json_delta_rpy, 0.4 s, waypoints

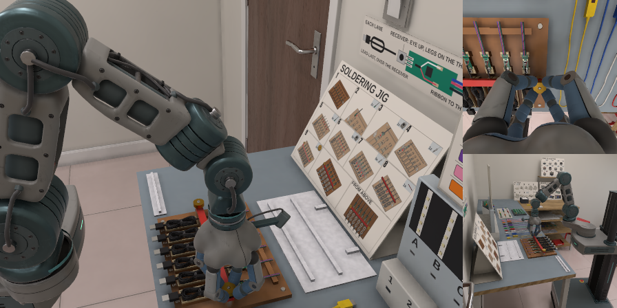R 477 -93 856, -1 0 -100, -54 -84 0, 18, tips 0 -19 156, 19 0 156, 0 18 157, -18 0 157. Base. Camera 454 -601 1459, 5 84 -53, 100 -7 -2

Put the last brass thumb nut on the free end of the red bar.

{"arm": {"position": {"x": 0.6, "y": -0.6, "z": 0.0}, "rotation": {"roll": 0.0, "pitch": -0.4, "yaw": -2.7}, "grip": 0.03, "thumb": {"thumb_x": 0.0, "thumb_y": 11.7, "thumb_z": -5.7}, "index": {"index_x": -18.8, "index_y": 0.0, "index_z": -10.5}, "middle": {"middle_x": -0.5, "middle_y": -20.8, "middle_z": -11.7}, "ring": {"ring_x": 20.2, "ring_y": 0.0, "ring_z": -11.2}}, "base": {"forward": -0.3, "left": 0.0, "turn_left": 0.0}}
